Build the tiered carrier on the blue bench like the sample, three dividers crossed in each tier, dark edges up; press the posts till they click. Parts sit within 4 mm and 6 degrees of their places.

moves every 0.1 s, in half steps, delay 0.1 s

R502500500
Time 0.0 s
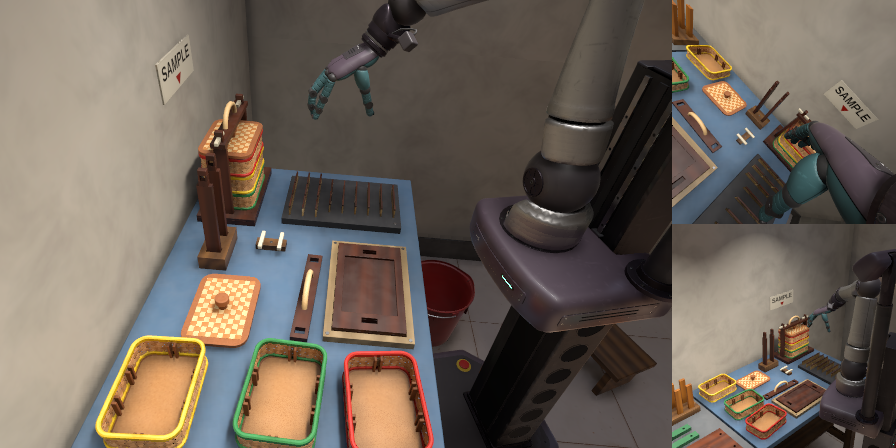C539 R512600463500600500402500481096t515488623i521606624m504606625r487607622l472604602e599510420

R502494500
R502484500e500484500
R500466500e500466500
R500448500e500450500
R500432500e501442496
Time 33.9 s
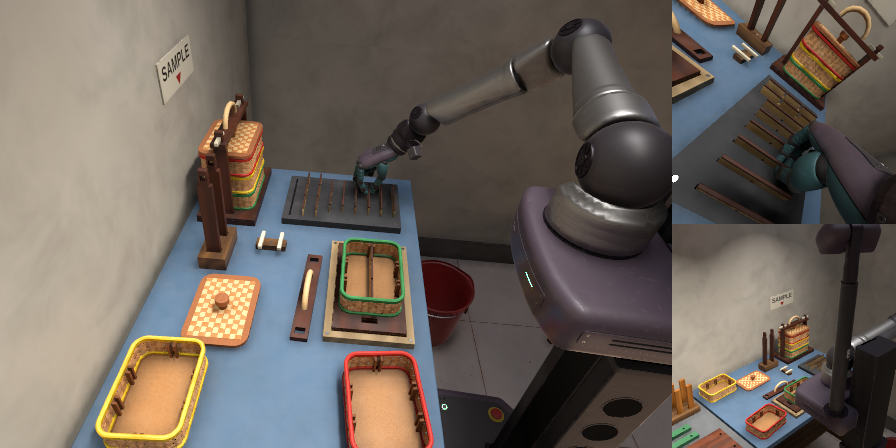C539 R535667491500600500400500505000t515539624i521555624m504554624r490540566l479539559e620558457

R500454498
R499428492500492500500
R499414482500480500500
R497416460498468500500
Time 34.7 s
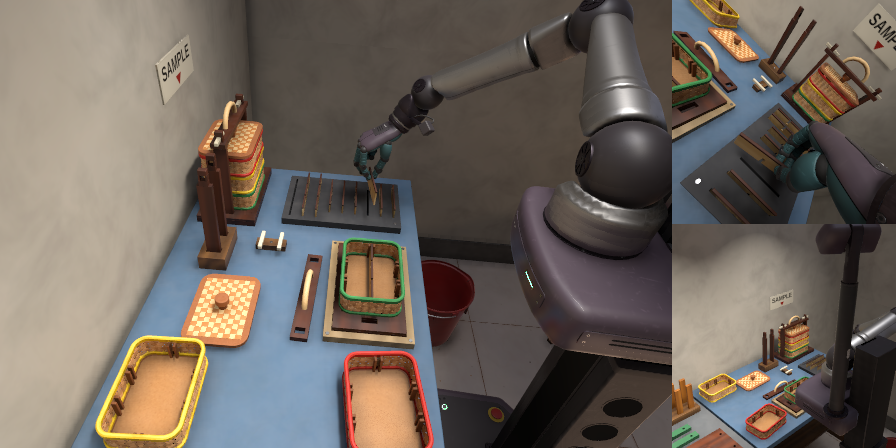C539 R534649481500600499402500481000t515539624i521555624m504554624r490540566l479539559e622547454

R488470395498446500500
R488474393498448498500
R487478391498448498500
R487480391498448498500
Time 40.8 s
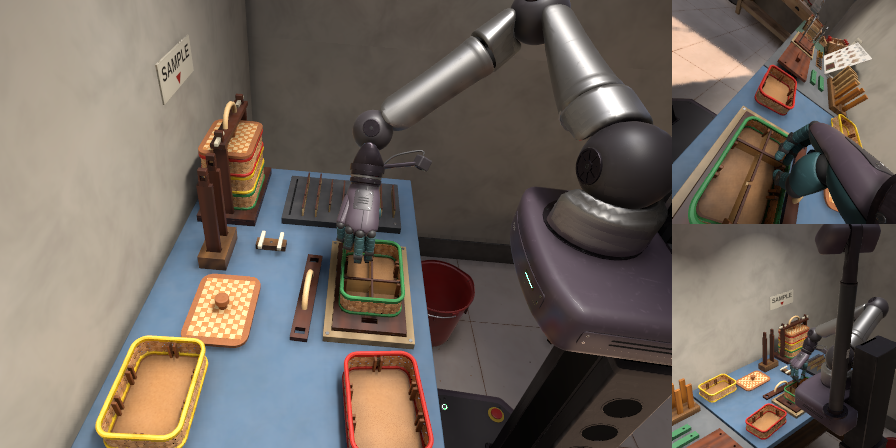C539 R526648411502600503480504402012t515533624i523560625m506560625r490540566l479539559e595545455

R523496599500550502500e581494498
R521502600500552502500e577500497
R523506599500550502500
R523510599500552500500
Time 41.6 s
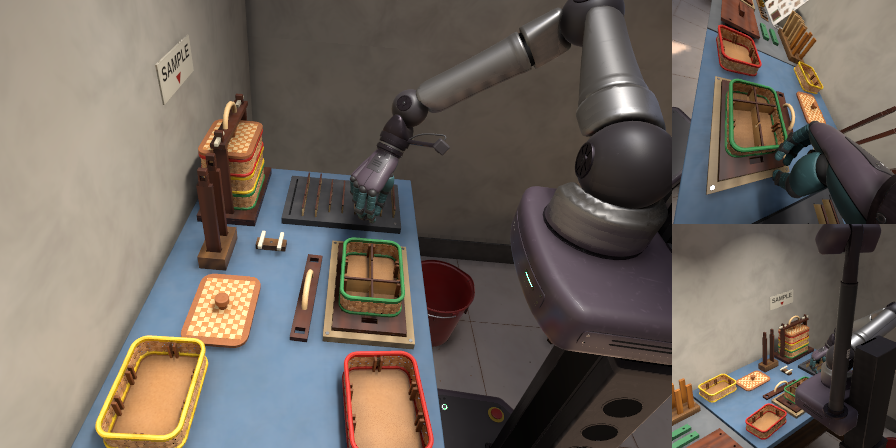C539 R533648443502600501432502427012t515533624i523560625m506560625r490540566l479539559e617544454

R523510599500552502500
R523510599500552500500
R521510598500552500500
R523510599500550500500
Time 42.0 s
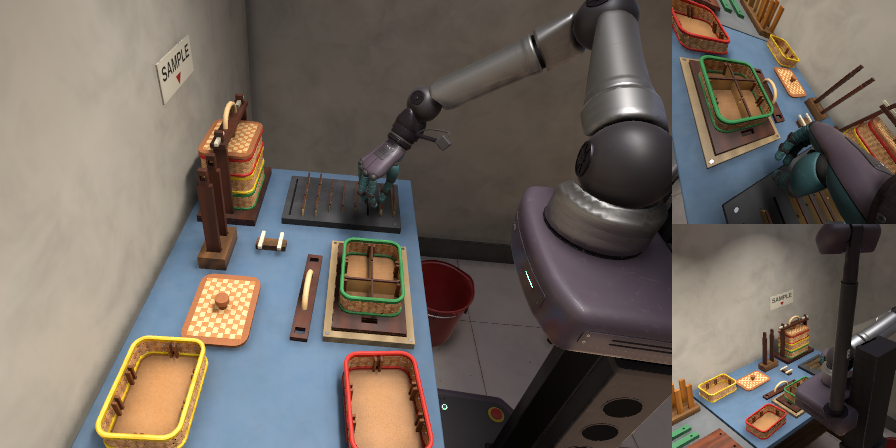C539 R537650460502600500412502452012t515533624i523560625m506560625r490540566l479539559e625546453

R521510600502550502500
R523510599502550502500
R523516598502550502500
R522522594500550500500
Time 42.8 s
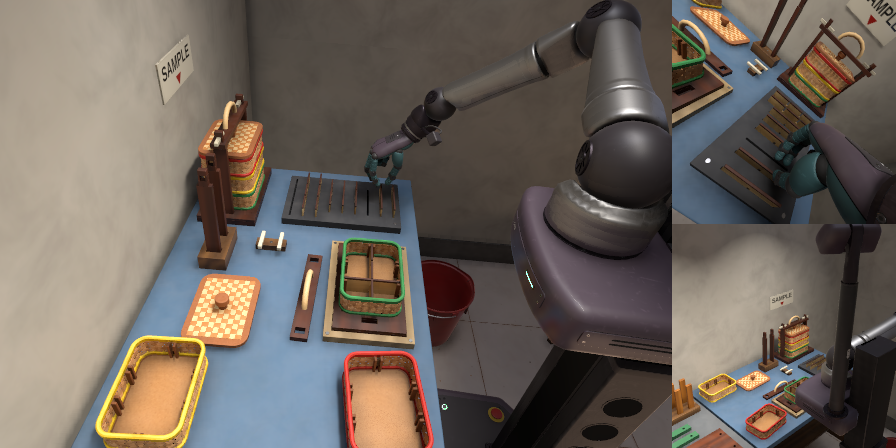C539 R543659489501600499400501503012t515533624i523560625m506560625r490540566l479539559e626551454

R503552508
R502542502
R500526500
hold
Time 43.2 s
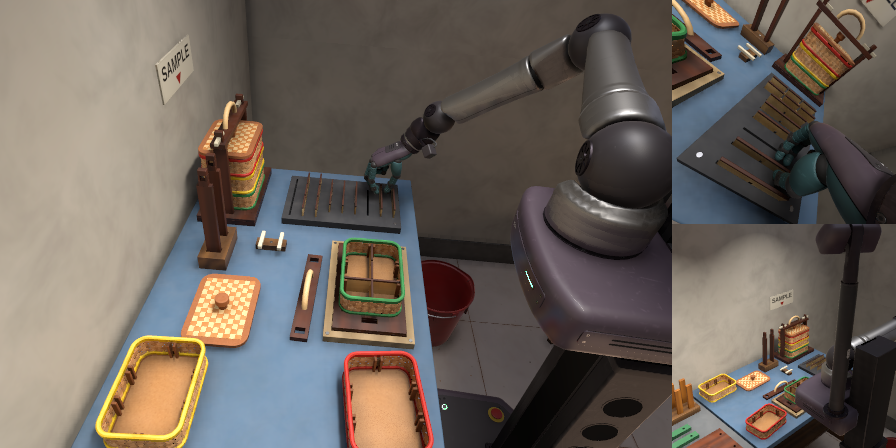C539 R543666490500600500400500506012t515533624i523560625m506560625r490540566l479539559e626555455

hold
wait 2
Rt501505500i499498500m499496499
hold
Rt501506499i499497499m499496499
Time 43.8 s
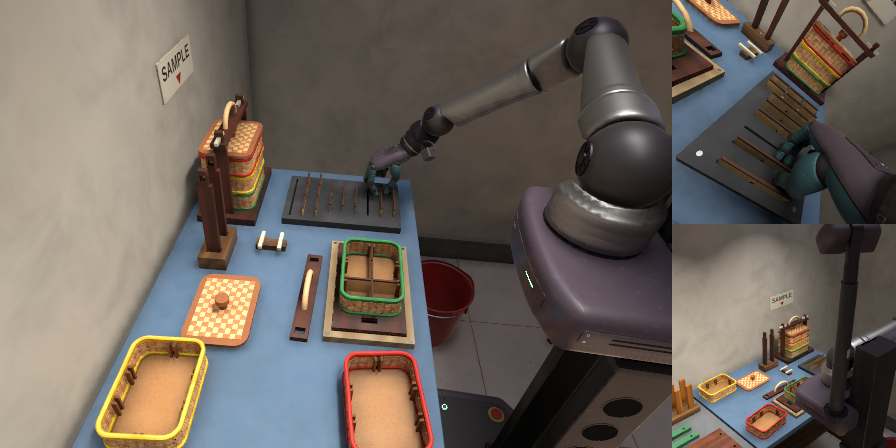C539 R543667490500600500400500506011t515534624i523560625m506559625r490540566l479539559e626557455

Rt501507499i499496499m499496499
Rm499496499
Rt501507498i499497499
Rt501510497i499497499m500495498
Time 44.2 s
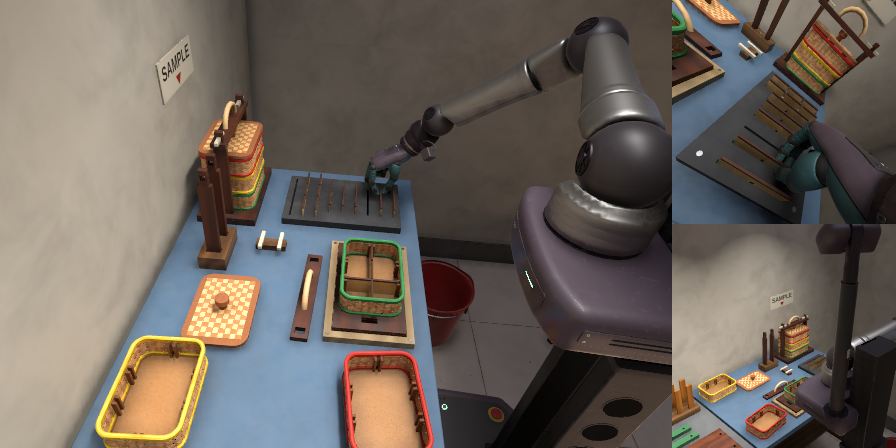C539 R543667490500600500400500506001t516540624i522556625m504556624r490540566l479539559e626557455

Rt501511496
Rt501511496i499498500
Rt501511496
Rt501512495i500497499
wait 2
R500480498
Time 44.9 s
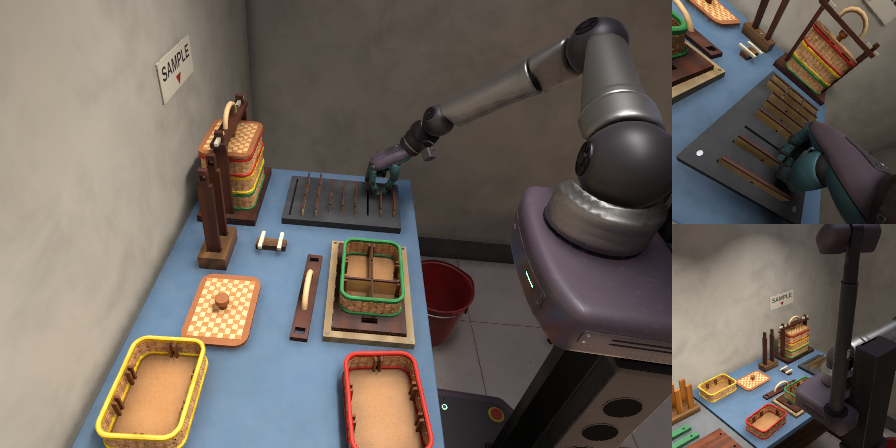C539 R543667490500600500400500506000t516541624i521556625m504556624r490540566l479539559e626557455

R500458498
R499436496500494500500
R498424490500486500500
R496426474500472500500t499502500i500495499e514464487
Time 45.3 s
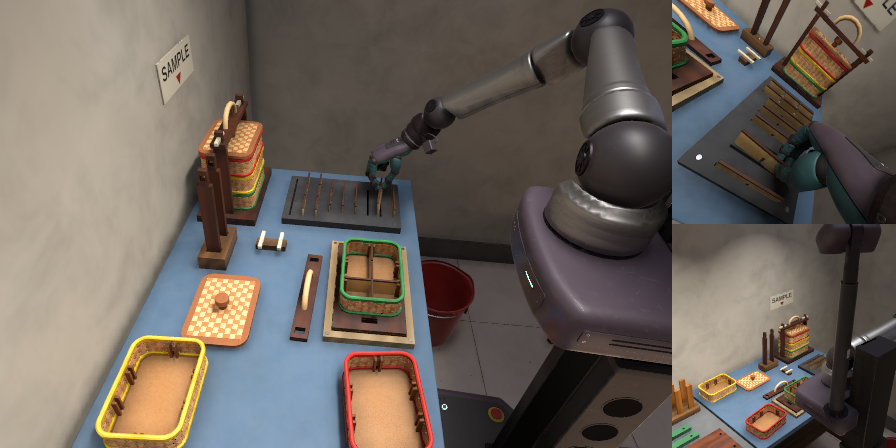C539 R543659490500600500400500503000t516542623i521557625m504555624r490540566l479539559e627551454

R493432457498462500500t499503499i500495498e514474489
R487444439498454500500t499505499e509482492
R484452432498452500500t499509497e503486495
R483462424498450498500t499510497i500496499e498492498
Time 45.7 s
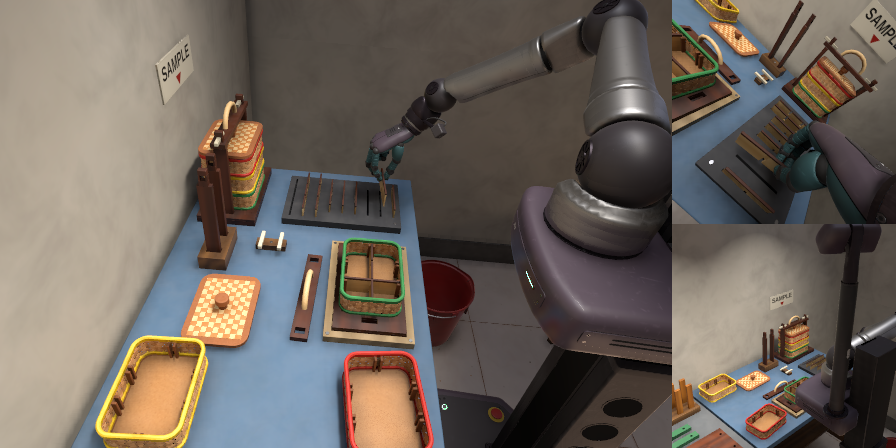C539 R541650483500600500401500485000t516540624i521556624m504554624r490540566l479539559e628548453

R482470420498450498500t499512496e492490499
R482476418498450500500e488494502
R481480416498450500500e482494503
R479482414498452500500e477498506
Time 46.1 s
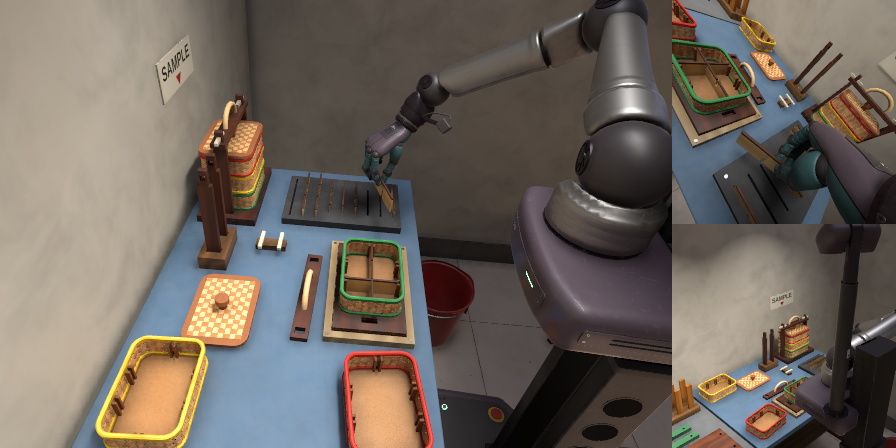C539 R538645470501600499410500455000t515541624i522557625m504555624r490540566l479539559e627546452

R481486414498450498500e475498506
R481486414498450498500
R481486414498450500500
R479486414500452500500
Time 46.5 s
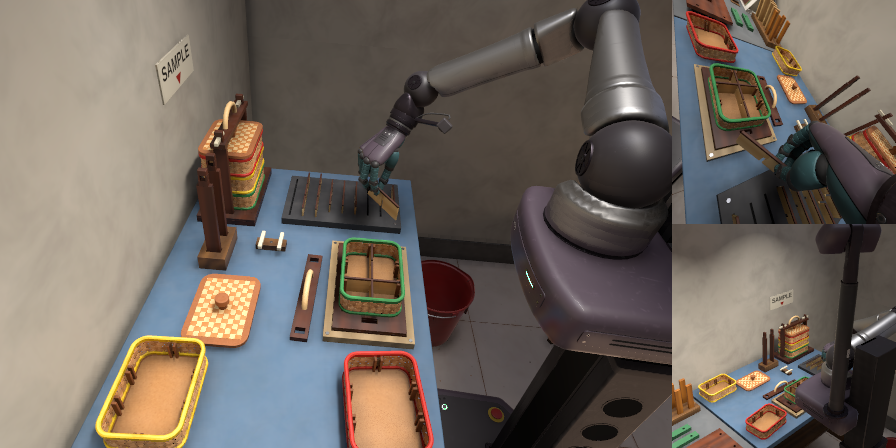C539 R535643456502600499426500433000t515541624i522557625m504555624r490540566l479539559e623545453

R481486414500452500500
R479486414500450498500
R481486414498450498500
R481486414498450498500
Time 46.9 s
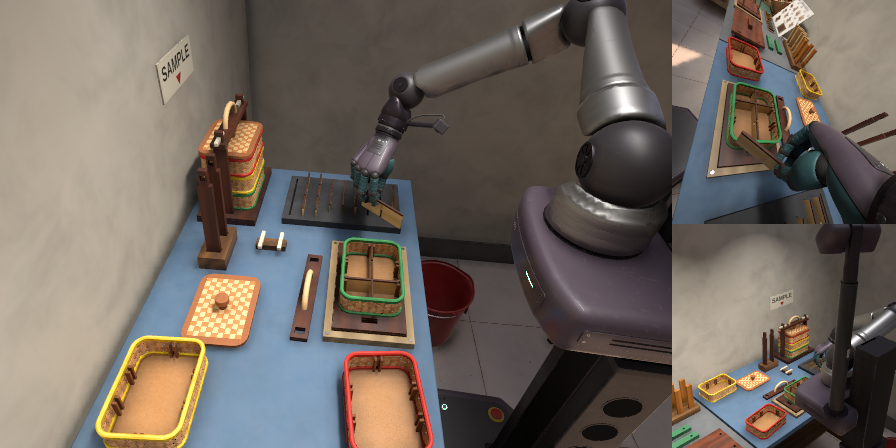C539 R532641445502600499443500418000t515541624i522557625m504555624r490540566l479539559e618544454

R481486414498452498500
R481488414500452498500
R481490414500452500500e440506504
R481498414500450500500
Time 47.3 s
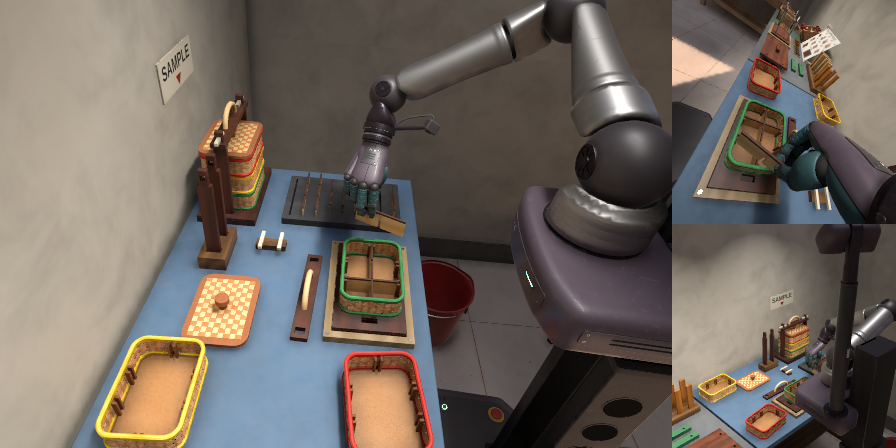C539 R528639430503600499470500405000t515541624i522557625m504555624r490540566l479539559e607543455

R482506418498450498500
R484522430498456498500
R489536447498462498500
R494540466500474500500
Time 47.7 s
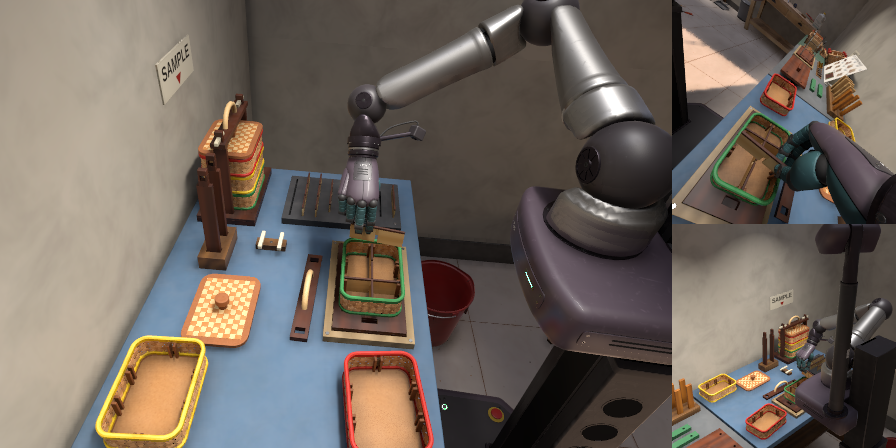C539 R525641419504600499493500400000t515541624i522557625m504555624r490540566l479539559e599546456

R499536482
R501524492
hold
hold
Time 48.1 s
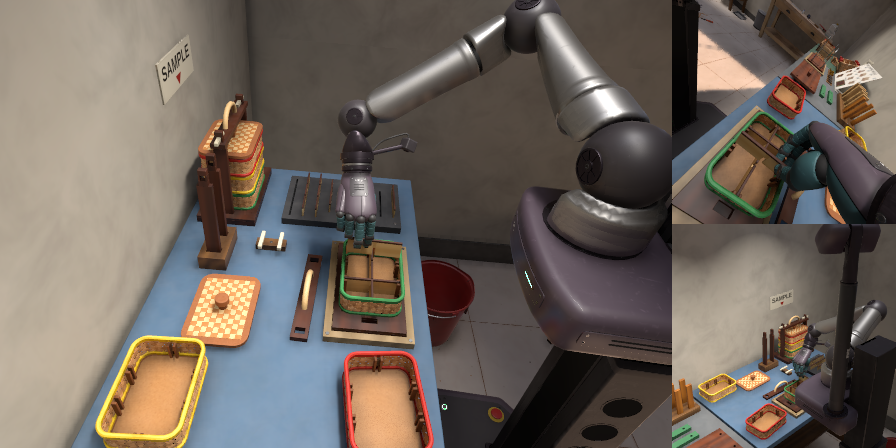C539 R525647417504600500501500400000t515541624i522557625m504555624r490540566l479539559e593550456

hold
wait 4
R504502499500496500500
R504506499502494502500
R504510499502494502500
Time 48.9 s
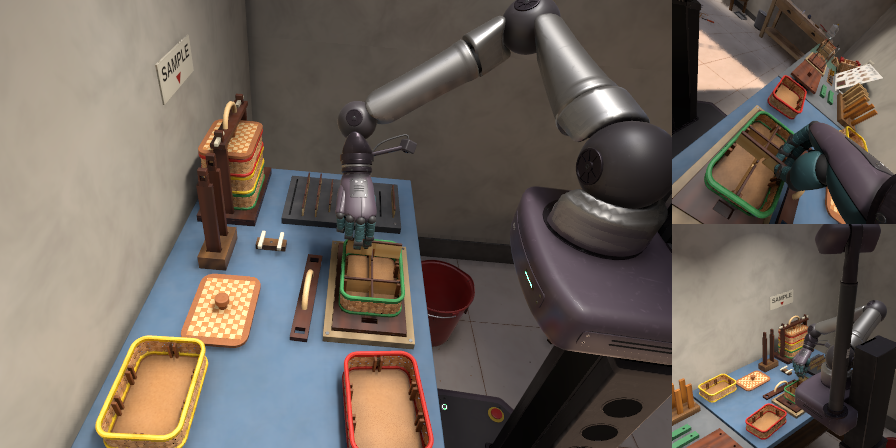C539 R525647417504600500502500400000t515541624i522557625m504555624r490540566l479539559e593550456

R502514498
R502526498
R502540498
R502552500
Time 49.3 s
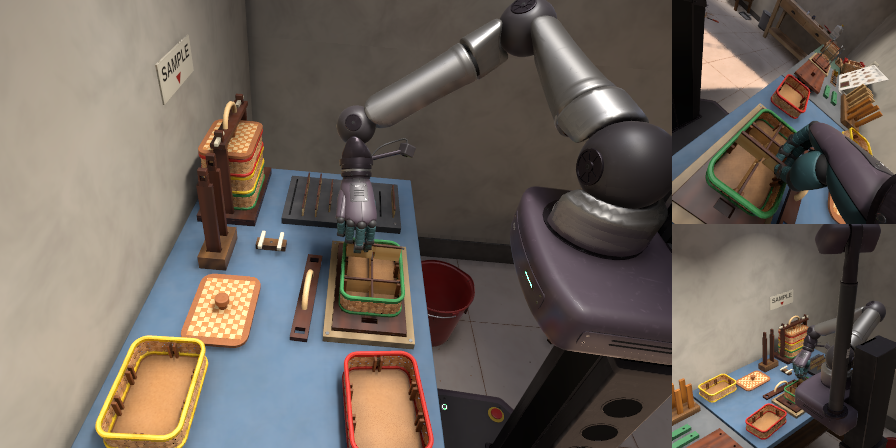C539 R525650417503600501504501400000t515541624i522557625m504555624r490540566l479539559e592551457

R502558498
R502552498
R502542498
R502526498
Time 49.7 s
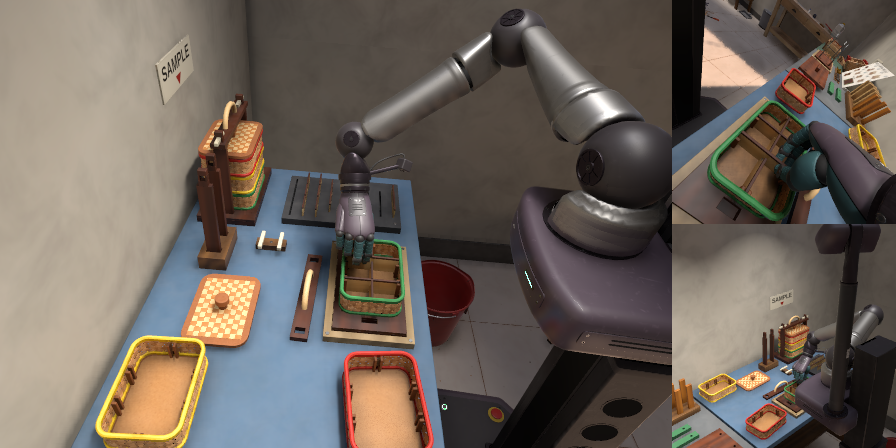C539 R525659417504600501504500400000t515541624i522557625m504555624r490540566l479539559e589556457

hold
hold
hold
Rt499502499i500496499m500497499
Rt500501500i500499500m500499500
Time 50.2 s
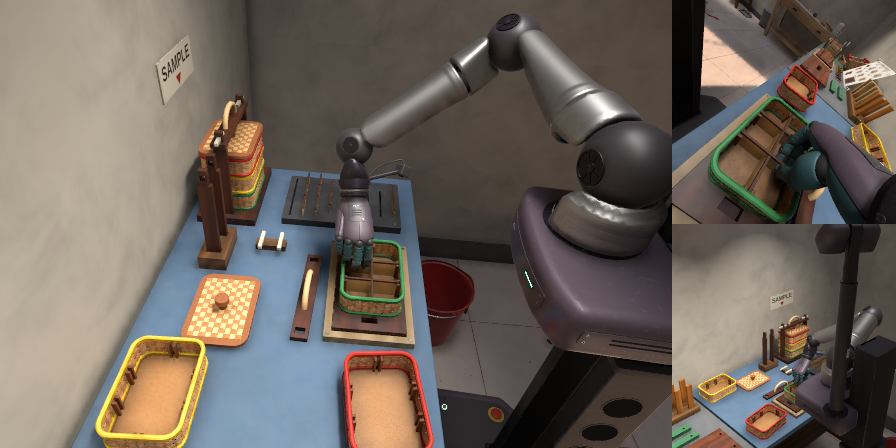C539 R525661417503600501504501400000t515541624i522556625m504555624r490540566l479539559e588558457

Rt500499500i500501500m500501500
Rt500498500i500504500m500504500
Rt500497500i500504500m500504500
hold
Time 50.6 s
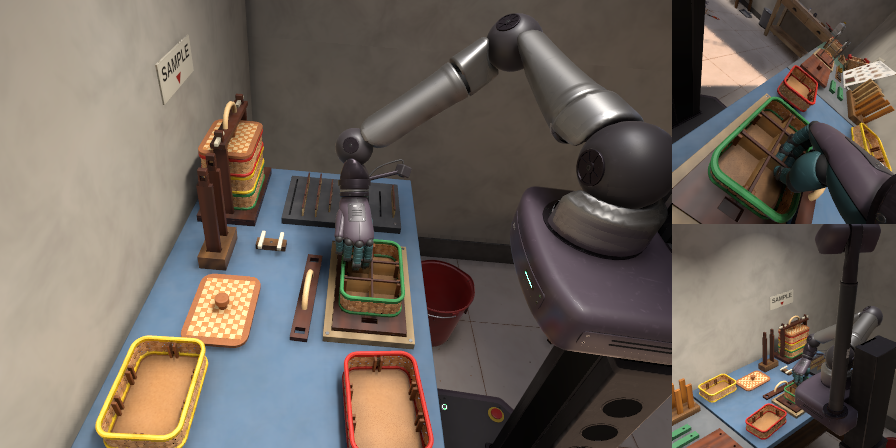C539 R525661417503600501504501400006t515538625i522560625m503558624r490540566l479539559e588558457

Rt500496500i501500500m501501501
Ri501500500m502501501
Rt500497500i501500500m502501501
hold
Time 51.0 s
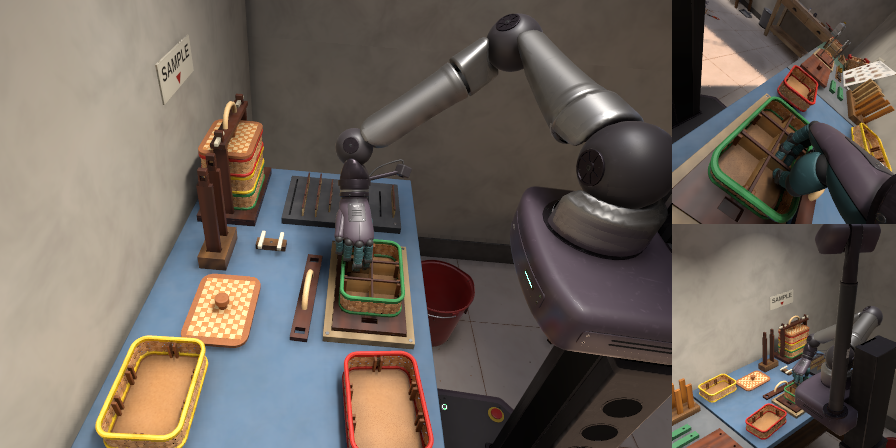C539 R525661417503600501504501400011t515534625i523560625m505559625r490540566l479539559e588558457

Rm501501500
hold
hold
hold
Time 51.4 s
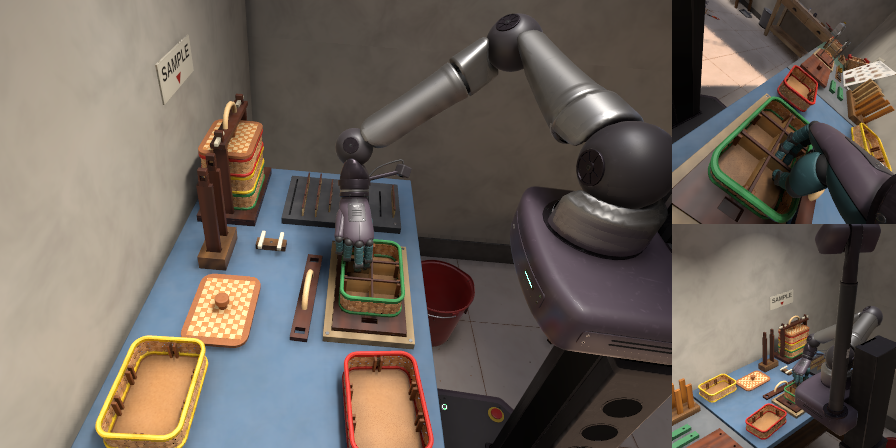C539 R525661417503600501504501400012t515533625i523560625m506560625r490540566l479539559e588558457

hold
hold
hold
hold
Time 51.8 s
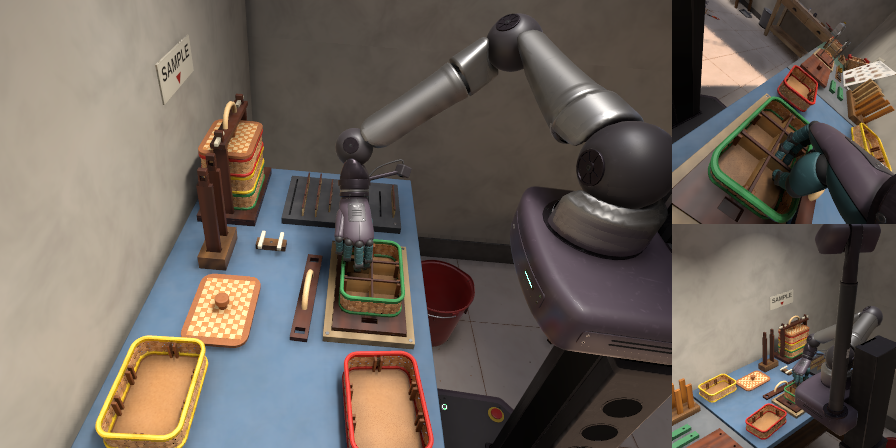C539 R525661417503600501504501400012t515533625i523560625m506560625r490540566l479539559e588558457

hold
R502474500t500496500i500504500m500504500e510490500
R500450498
R492432489500510500500
